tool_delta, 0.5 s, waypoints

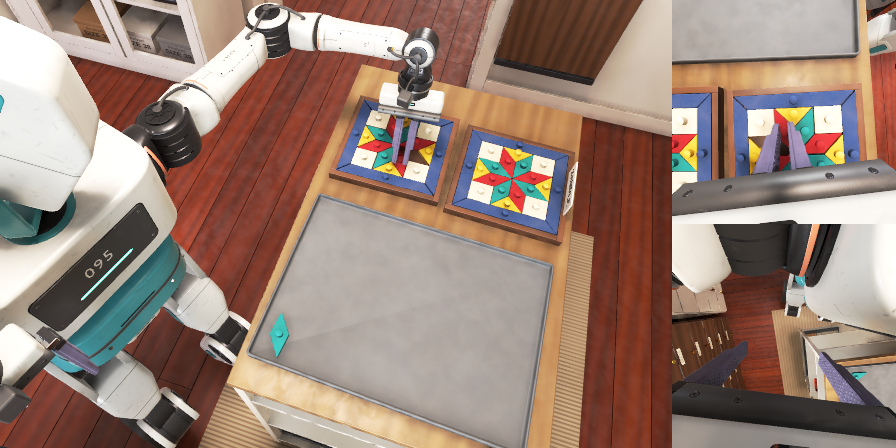R -384 710 123, 0 100 0, 56 0 83, 128. L 153 898 700, -5 97 -25, -98 0 22, 14. Base. Camera 936, 1 86 50, 100 -1 0

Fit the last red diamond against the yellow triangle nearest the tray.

R500500500 L500500500500500500515
